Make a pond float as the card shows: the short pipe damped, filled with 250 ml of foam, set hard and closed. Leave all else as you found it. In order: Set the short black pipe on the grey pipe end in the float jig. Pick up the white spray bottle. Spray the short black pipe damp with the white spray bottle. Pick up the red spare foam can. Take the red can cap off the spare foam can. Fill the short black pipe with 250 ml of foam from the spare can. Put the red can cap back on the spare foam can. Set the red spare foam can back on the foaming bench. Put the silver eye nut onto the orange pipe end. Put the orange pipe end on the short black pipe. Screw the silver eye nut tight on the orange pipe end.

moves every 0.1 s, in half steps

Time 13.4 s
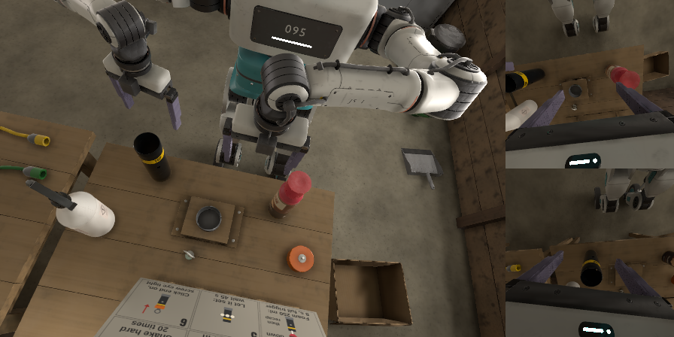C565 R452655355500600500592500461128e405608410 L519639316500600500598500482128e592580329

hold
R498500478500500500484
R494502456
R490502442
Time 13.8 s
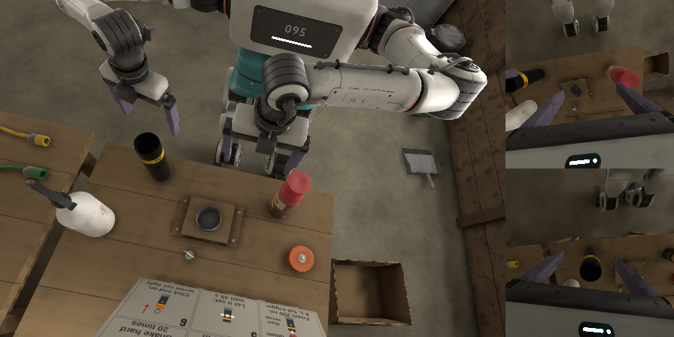C565 R451655348500600500592500461128e406608406 L519639316500600500598500482128e592580329

R488500436
R488498446
R489498460
R494500479
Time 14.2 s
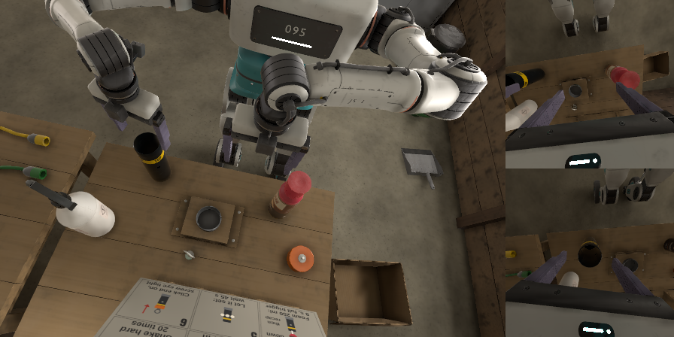C565 R449655338500600500592500461112e408609398 L519639316500600500598500482128e592580329

hold
hold
hold
hold
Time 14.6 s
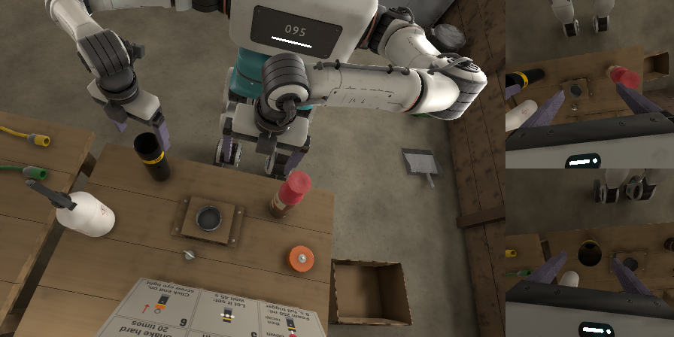C565 R449655338500600500592500461112e408609397 L519639316500600500598500482128e592580329

R500526500
R500554500e496508511
R500574500
R499584498
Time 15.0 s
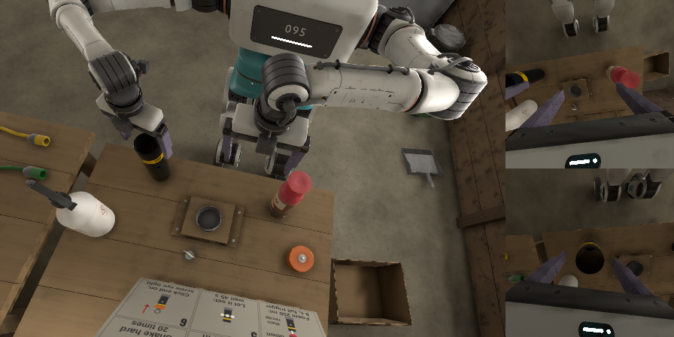C565 R449668337500600500592500461112e408611399 L519639316500600500598500482128e592580329

R500590500
R500590500
R500582500
R499568498
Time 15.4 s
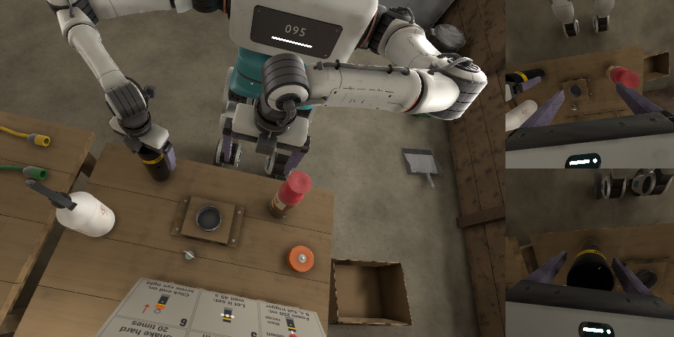C565 R449687337500600500592500461112e408617400 L519639316500600500598500482128e592580329

R500552500
R500534500
R500518500
hold
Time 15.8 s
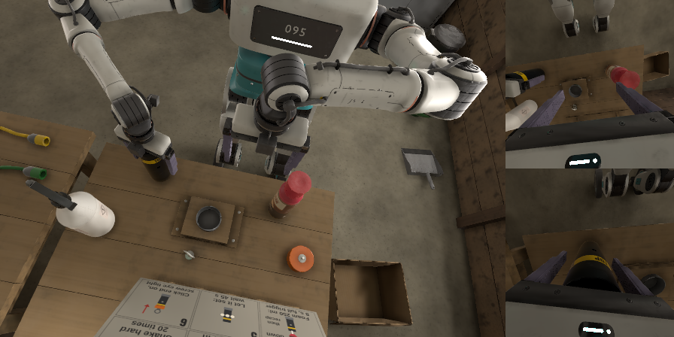C565 R449693337500600500592500461112e408620400 L519639316500600500598500482128e592580329

hold
R500498500500500500460
R500498500500500500460
R500500500500500500460
R500500500500500500460
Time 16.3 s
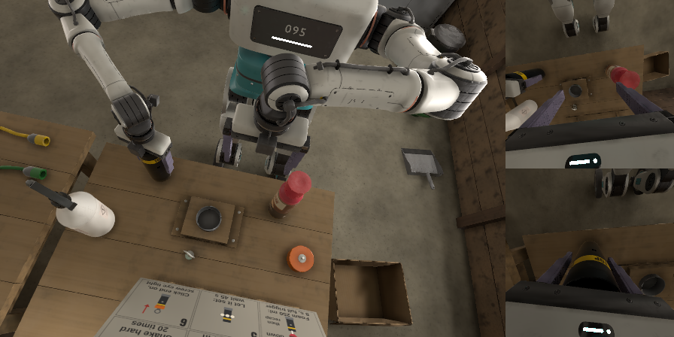C565 R449693337500600500592500461076e408620400 L519639316500600500598500482128e592580329

R500500500500500500460
R500500500500500500490
R500498500500500500490
R500482500500500500490
R500464500
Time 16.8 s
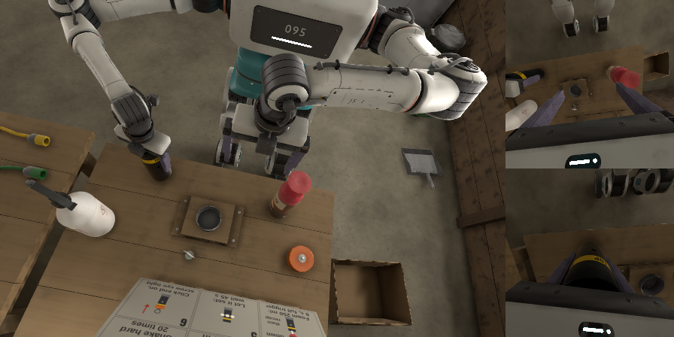C565 R449692337500600500592500461068e408619400 L519639316500600500598500482128e592580329

R500452500
R499448498
R500454500
R500466500
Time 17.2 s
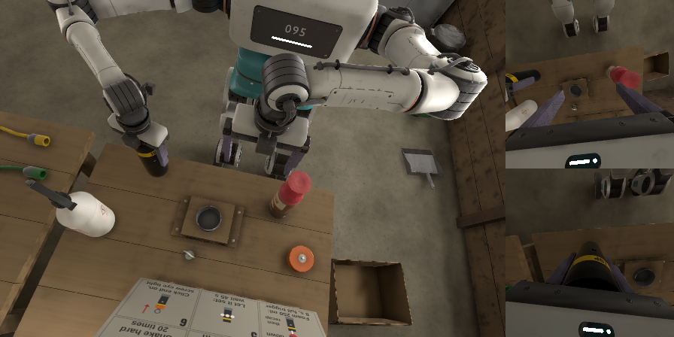C565 R449681337500600500592500461068e408616401 L519639316500600500598500482128e592580329

R500482500
hold
hold
R522500483503494500500 L503500520
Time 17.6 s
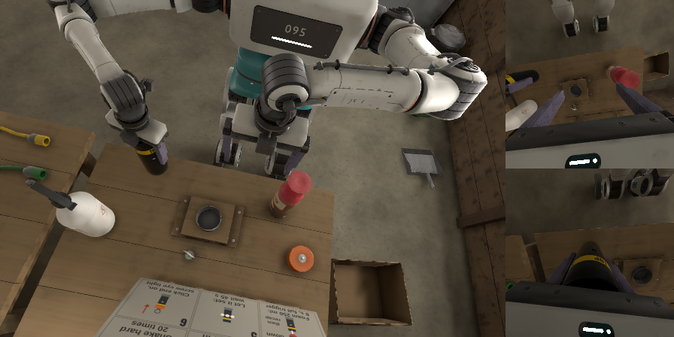C565 R449679337500600500592500461068e408616400 L519639316500600500598500482128e592580329

R545498467507488499500 L509500544
R563494454507482502500e538502412 L513500556
R570492443505476504500e546496409 L512498561
R573490438500472503500 L510498555
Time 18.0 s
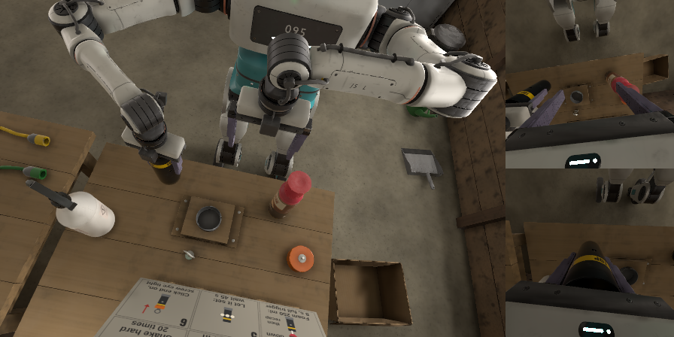C565 R461678328498600505596503474068e415616383 L521639328500600500598500482128e596578329

R574492435494472502500 L509500541
R574496432488472501500 L504500522
R573498431484472499500 L501500507
R571504432482474496500
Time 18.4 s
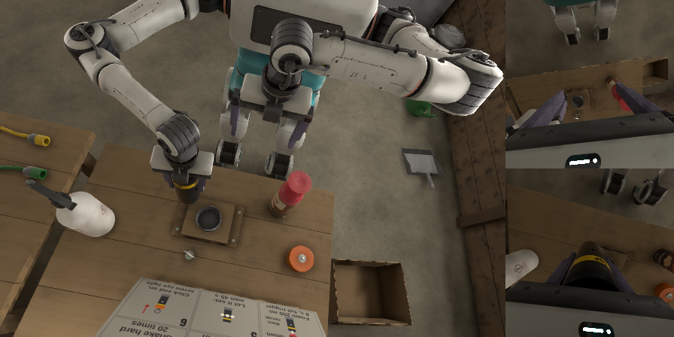C565 R478677313497600498600503495068e427616368 L522639334500600500598500482128e597577330

R569510436484476495500
R556512449486478495500
R539510462490484497500
R518506481495492496500
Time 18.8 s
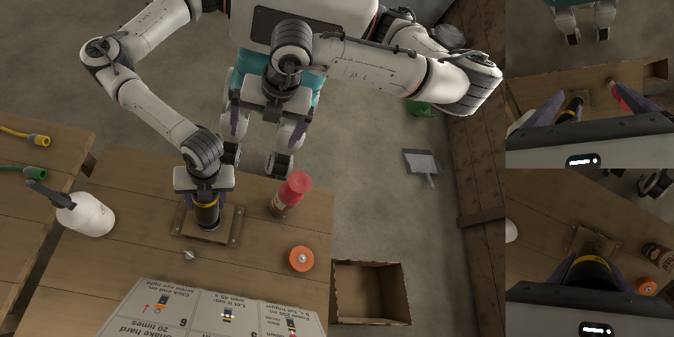C565 R490680301501599488599501511068e435618361 L522639334500600500598500482128e597578330

hold
R500498500
hold
hold
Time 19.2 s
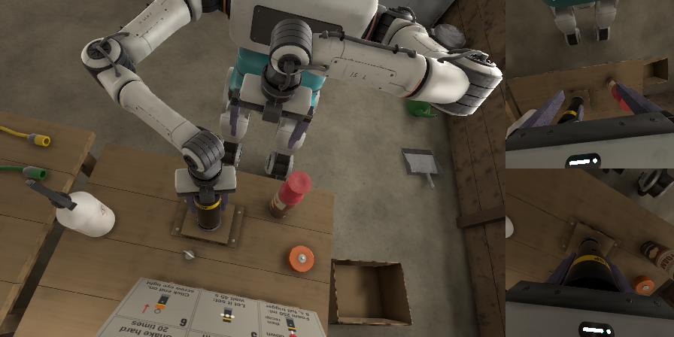C565 R491680300502599487599500512068e436618361 L522639334500600500598500482128e597578330

hold
R498512501
R498522501
R498518504498500501500
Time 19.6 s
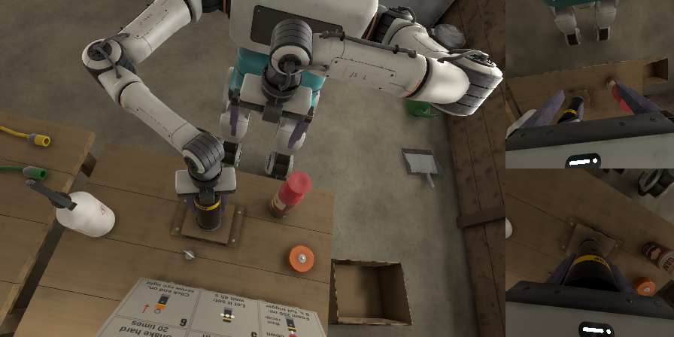C565 R491682300502599487599500512068e435620361 L522639334500600500598500482128e597578330

R499508508500500500500
R499502506506500501500
R502502499511500501500
R504502495517500502500
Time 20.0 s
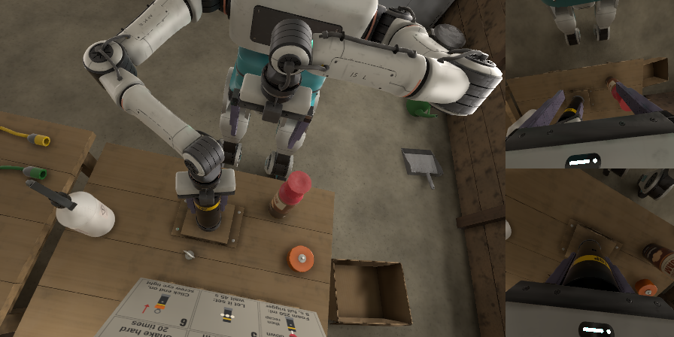C565 R491684301501600491599500512068e437620360 L522639334500600500598500482128e597578330

R502504493517500502500
R502508493510500500500
R502512493504500499500
R502520496 L500500500
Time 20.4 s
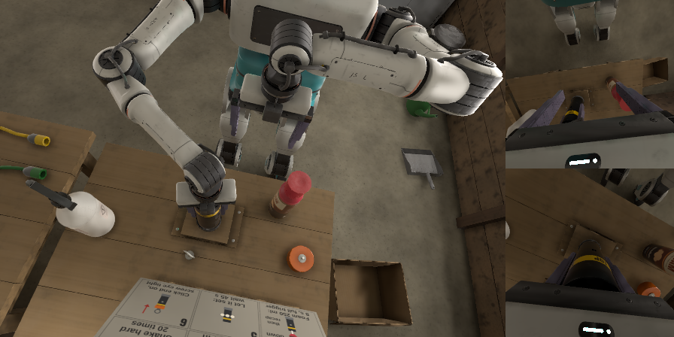C565 R491685299500600499599500512068e442620357 L522639334500600500598500482128e597578330

R500528500
R500528500
R500524500
R500516500
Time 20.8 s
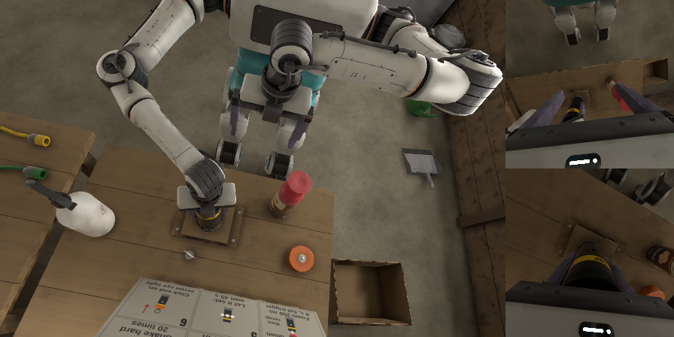C565 R491690299500600499599500512068e442622357 L522639334500600500598500482128e597578330

hold
hold
hold
R498526501
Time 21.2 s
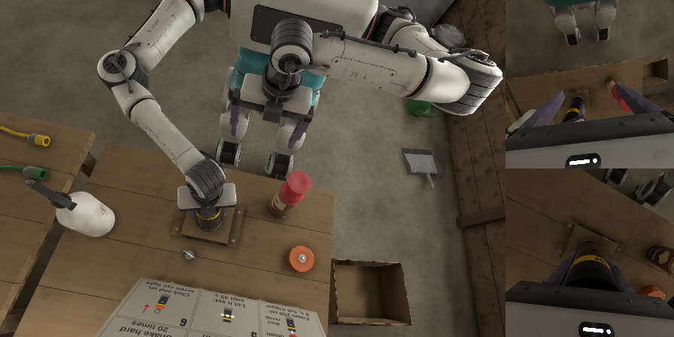C565 R491690299500600499599500512068e443622357 L522639334500600500598500482128e597578330

R498538501
R498546501
R500552503
R500554503
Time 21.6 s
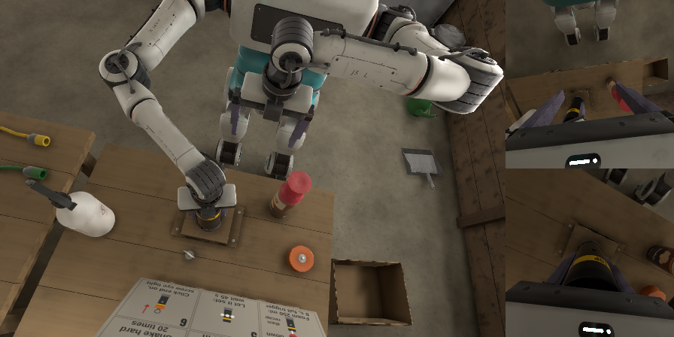C565 R491690299500600500599500512068e443622356 L522639334500600500598500482128e597578329

hold
hold
R500534503
R500514503
R500496503
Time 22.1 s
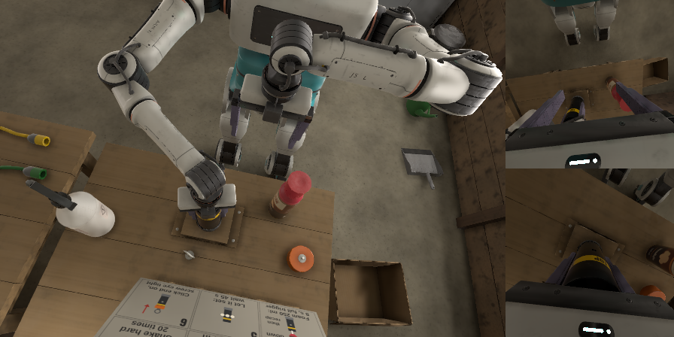C565 R491690299500600500599500512068e443622356 L522639333500600500598500482128e597578330

R500482503
R501478502
hold
hold
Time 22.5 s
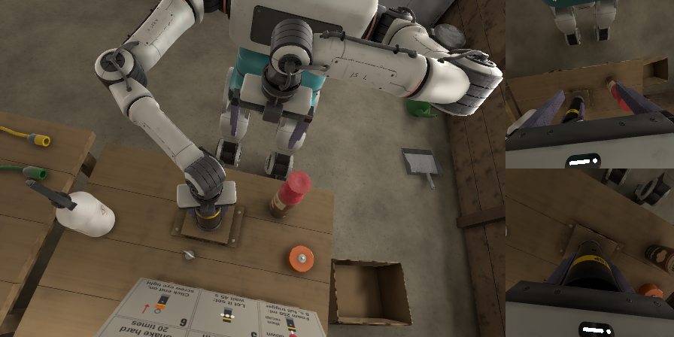C565 R491688299500600499599500512068e442621357 L522639333500600500598500482128e597578330

hold
R500508500
R500518500500500500533
R501516502
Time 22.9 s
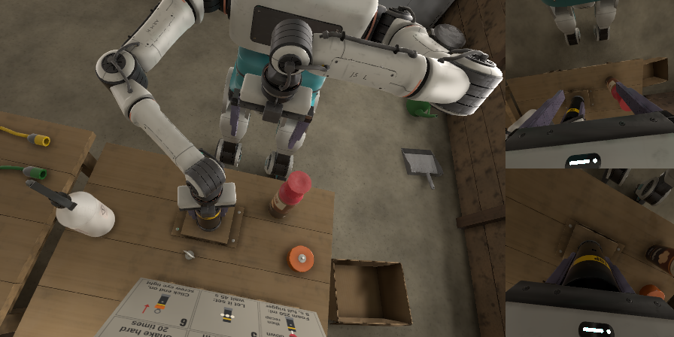C565 R491690299500600499599500512068e442622357 L522639334500600500598500482128e597578330

hold
hold
hold
hold
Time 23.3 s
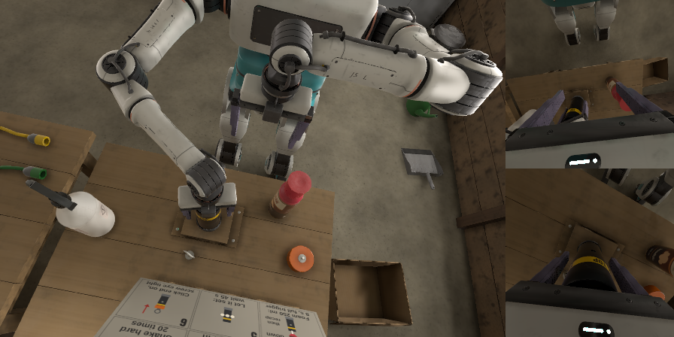C565 R491690299500600499599500512101e442622357 L522639334500600500598500482128e597578330

R497496500
R497472500
R500442500
R500418500
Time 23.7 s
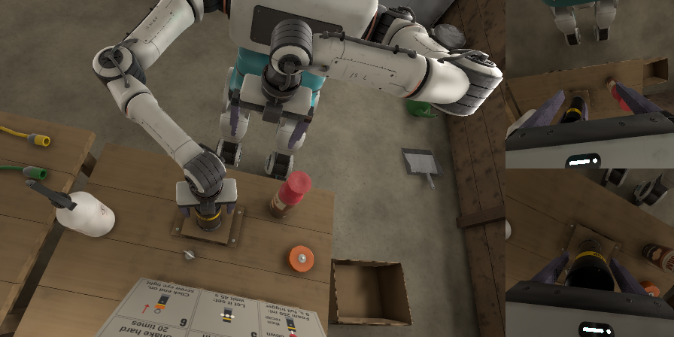C565 R491681299500600499599500512101e442619357 L522639334500600500598500482128e597578330

R500404503
R500398503
R500402500502500499528
R500414500502504496500
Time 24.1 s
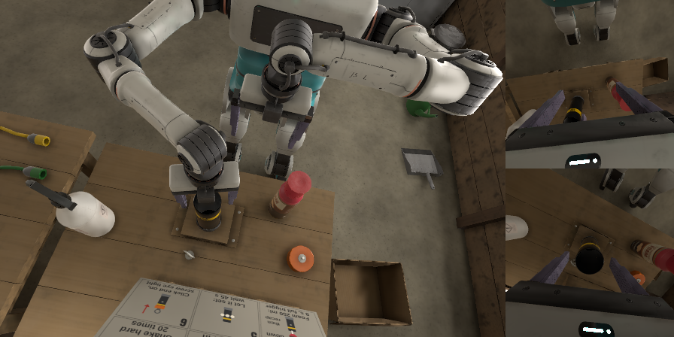C565 R491659299501600499599499511101e442609356 L522639334500600500598500482128e597578330

R498432501502510493500e496456505
R494462502503518488500e484468512
R491488502504526482500
R490500500504530479500
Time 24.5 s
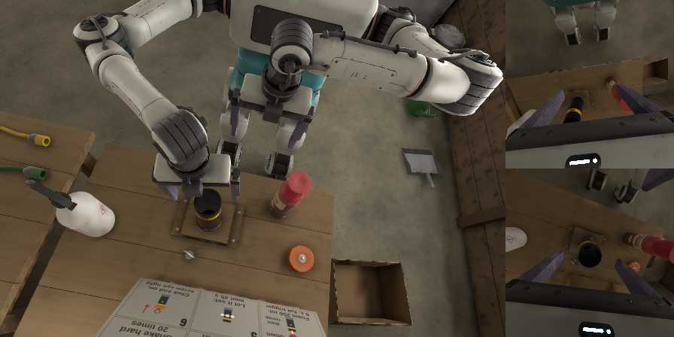C565 R490652300512599500599488495128e439603358 L522639334500600500598500482128e597577330

R486502501503530478500
R481502502503530478500
R477502503504530479500
R472504504504530479500
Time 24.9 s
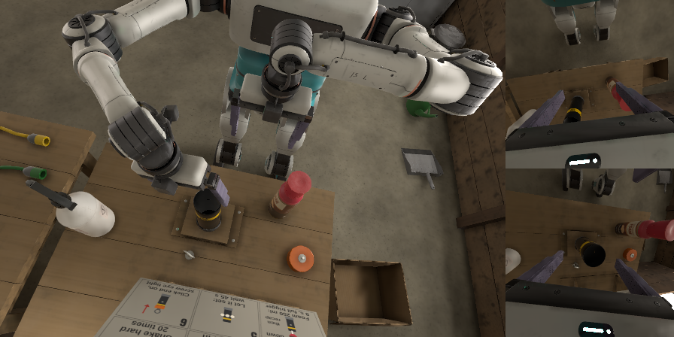C565 R485652300528596498592472472128e431607364 L522639334500600500598500482128e597578330

R470502503504530479500
R464504505504530479500
R459506506504530479500
R455508510504530479500
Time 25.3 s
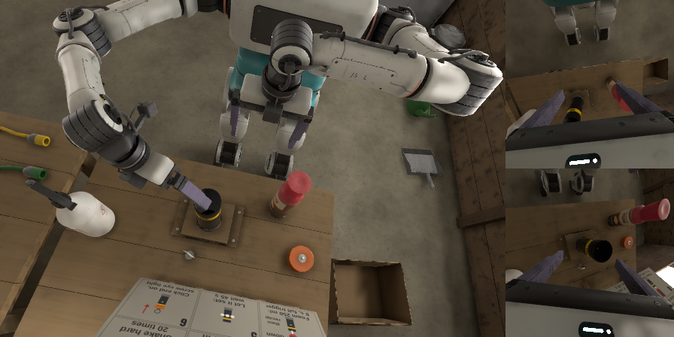C565 R477653301542590492577460451128e422612373 L522639334500600500598500482128e597578330

R451508512503528478500
R448508515503528478500
R444508516504530479500
R441510518504530479500
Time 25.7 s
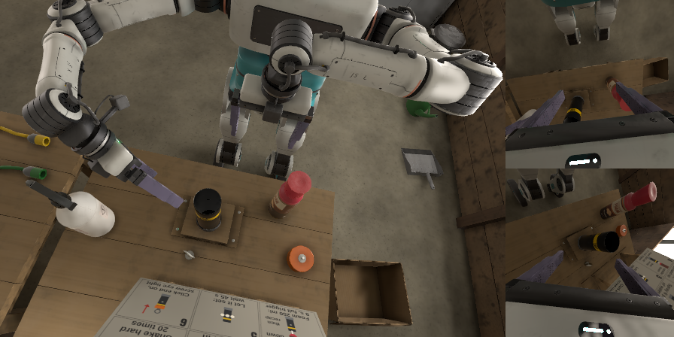C565 R466655304553583484559450436128e414616386 L522639334500600500598500482128e597578330

R440510521504528479500
R440512524504528479500
R438512525504530479500
R438512528504530479500
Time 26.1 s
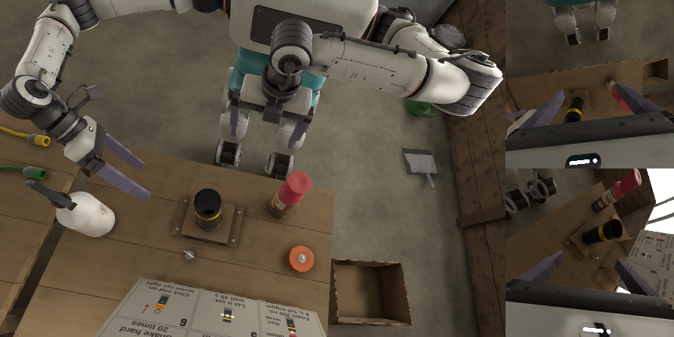C565 R451658310562573472531444423128e408618402 L522639334500600500598500482128e597578330

R439512529504530479500
R442514527504528479500
R444514526504528479500
R448514525504530479500
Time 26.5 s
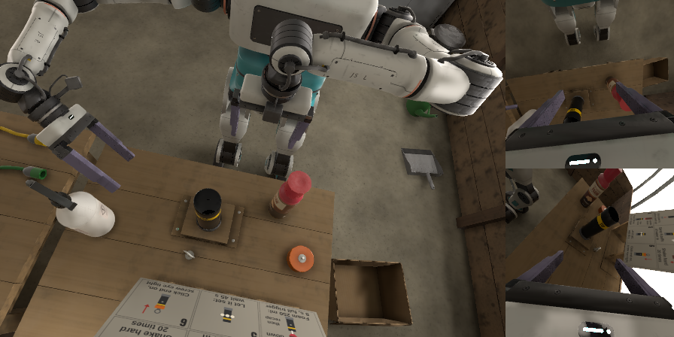C565 R438661316565564459503444417128e405617417 L522639334500600500598500482128e597578330

R452514522504530479500
R456514519507530479500
R458514515507530479500
R462516509505530481500
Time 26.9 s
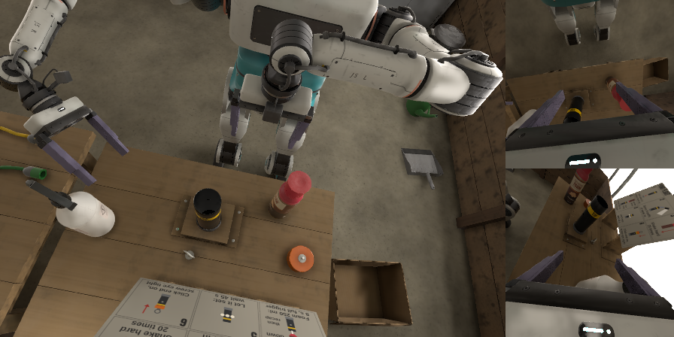C565 R428664320564555446474449418128e404613427 L522639334500600500598500482128e597578330

R464516505505530481500
R467514503507530479500
R467514500507530479500
R470514498507528479500
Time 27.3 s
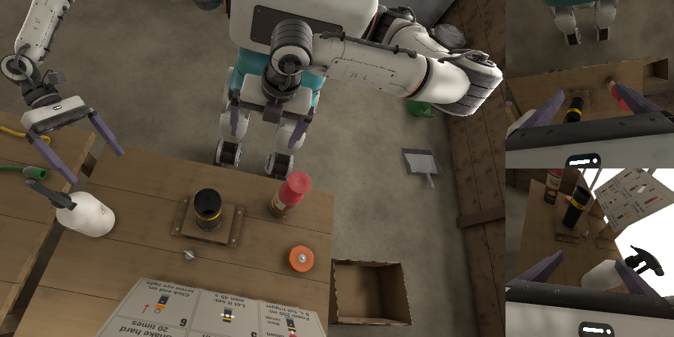C565 R421667321558549435449460424128e405611432 L522639334500600500598500482128e597578330

R472514496507528479500
R474514492507530479500
R475514491505530481500
R475514491507530479500
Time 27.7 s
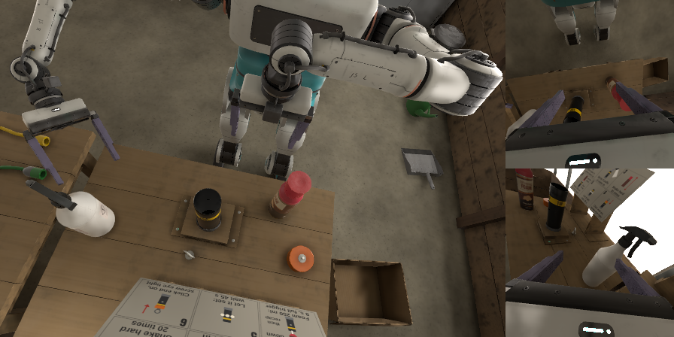C565 R415670319549543424427473437128e405610434 L522639334500600500598500482128e597578330

R474516490507530479500
R476514488507528479500
R477514487508528481500
R477512487508530481500
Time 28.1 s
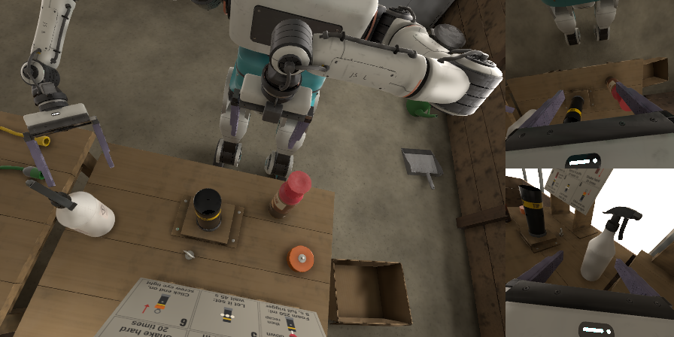C565 R409673316538541417412489454128e405609434 L522639334500600500598500482128e597578330

R479512489507528479500
R477516487505520484500
R477516487504512492500
R485510491
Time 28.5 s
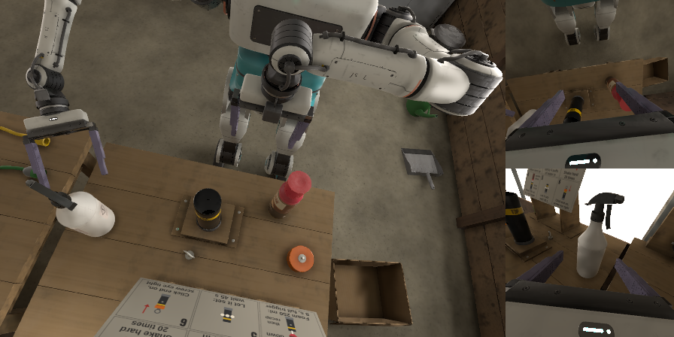C565 R405677313531541414406500467128e405611433 L522639334500600500598500482128e597578330

R496502498500502500500
R500500500
hold
hold
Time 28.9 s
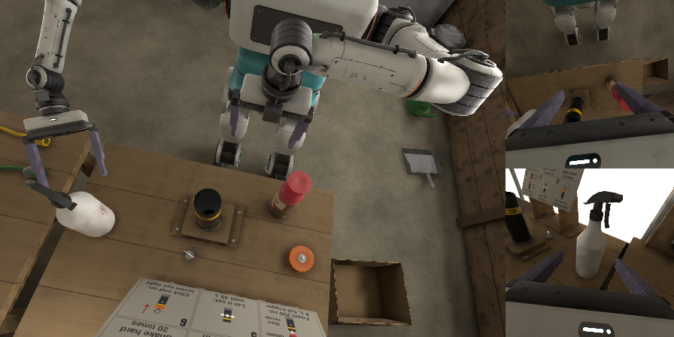C565 R404677313530541414406500467128e405611433 L522639334500600500598500482128e597578330

R507514477
R516530452
R524540433
R525544425
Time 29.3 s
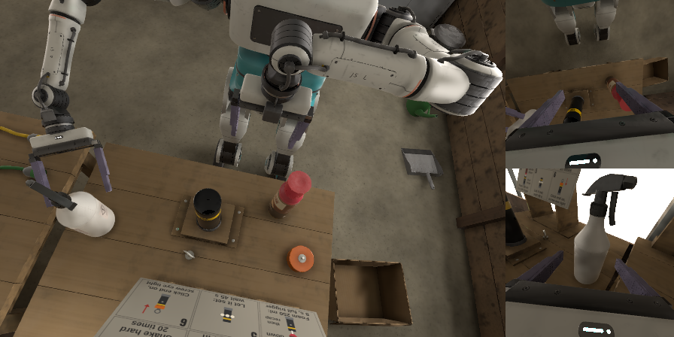C565 R408684302531541414406500467128e405619426 L522639334500600500598500482128e597578330

R525542428
R519540437
R516530452
R511520469
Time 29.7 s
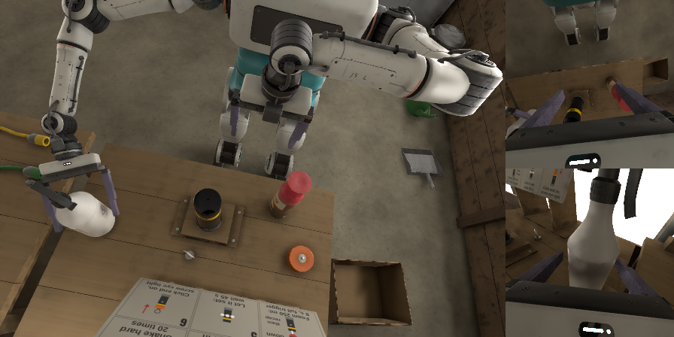C565 R413691289531541414406500467128e407629413 L522639333500600500598500482128e597577330

R503508485
Re499496493
hold
R500500500500500500494
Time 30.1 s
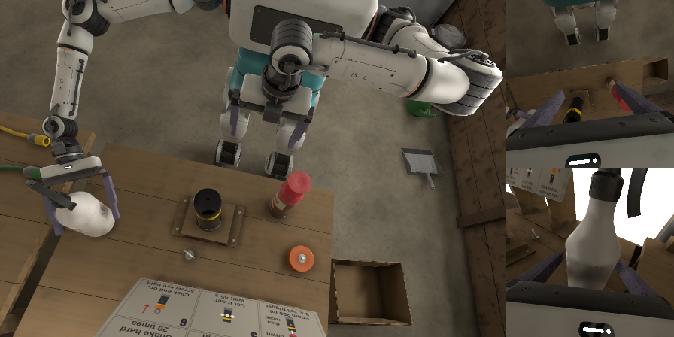C565 R413692288530541414406500467128e408629411 L522639334500600500598500482128e597578330

hold
R500500500500500500494
hold
hold
R500500500500500500494
